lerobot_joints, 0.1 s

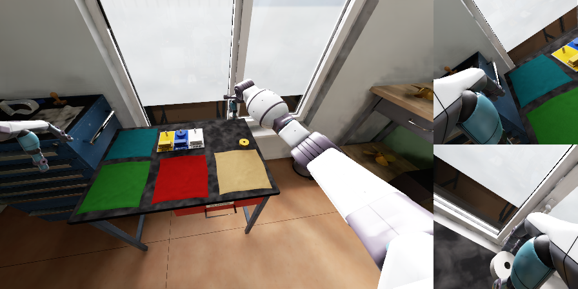R joints 84 25 -45 58 35 -64 27, 1002 -265 882, 0 1 -100, 100 -9 0, 50, tips 21 21 153, 30 91 154, 6 91 155. L joints 40 64 2 112 59 -80 19, 659 508 1031, 0 0 -100, -100 0 0, 119, tips 21 13 152, 30 -130 154, 6 -130 154. Torso joints 464. Base. Head -10 45. Camera 204 -14 1426, 70 -12 -71, -17 -99 0
{"right_j1.pos": 84.0, "right_j2.pos": 25.3, "right_j3.pos": -45.1, "right_j4.pos": 58.3, "right_j5.pos": 34.9, "right_j6.pos": -64.4, "right_j7.pos": 26.6, "right_grip.pos": 42, "right_thumb_x.pos": 21.2, "right_thumb_y.pos": 20.8, "right_thumb_z.pos": 153.2, "right_index_x.pos": 30.0, "right_index_y.pos": 90.9, "right_index_z.pos": 154.5, "right_middle_x.pos": 6.1, "right_middle_y.pos": 90.9, "right_middle_z.pos": 154.6, "left_j1.pos": 39.5, "left_j2.pos": 64.5, "left_j3.pos": 1.7, "left_j4.pos": 112.1, "left_j5.pos": 59.3, "left_j6.pos": -79.9, "left_j7.pos": 19.4, "left_grip.pos": 100, "left_thumb_x.pos": 21.4, "left_thumb_y.pos": 13.5, "left_thumb_z.pos": 151.9, "left_index_x.pos": 29.9, "left_index_y.pos": -129.6, "left_index_z.pos": 153.6, "left_middle_x.pos": 5.8, "left_middle_y.pos": -130.1, "left_middle_z.pos": 154.5, "t1.pos": 464.5, "forward.pos": 0.0, "left.pos": 0.0, "turn_left.pos": 0.0, "pan.pos": -9.9, "tilt.pos": 45.1}

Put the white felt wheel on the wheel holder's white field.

{"right_j1.pos": 84.1, "right_j2.pos": 24.5, "right_j3.pos": -47.1, "right_j4.pos": 61.9, "right_j5.pos": 33.9, "right_j6.pos": -66.8, "right_j7.pos": 30.2, "right_grip.pos": 29, "right_thumb_x.pos": 22.4, "right_thumb_y.pos": 38.1, "right_thumb_z.pos": 150.9, "right_index_x.pos": 29.9, "right_index_y.pos": 80.1, "right_index_z.pos": 152.4, "right_middle_x.pos": 6.0, "right_middle_y.pos": 85.7, "right_middle_z.pos": 152.9, "left_j1.pos": 39.5, "left_j2.pos": 64.4, "left_j3.pos": 1.6, "left_j4.pos": 112.0, "left_j5.pos": 59.2, "left_j6.pos": -79.9, "left_j7.pos": 19.3, "left_grip.pos": 100, "left_thumb_x.pos": 21.4, "left_thumb_y.pos": 13.5, "left_thumb_z.pos": 151.9, "left_index_x.pos": 29.9, "left_index_y.pos": -129.6, "left_index_z.pos": 153.6, "left_middle_x.pos": 5.8, "left_middle_y.pos": -130.1, "left_middle_z.pos": 154.5, "t1.pos": 465.3, "forward.pos": 0.0, "left.pos": 0.1, "turn_left.pos": 0.0, "pan.pos": -9.8, "tilt.pos": 45.0}
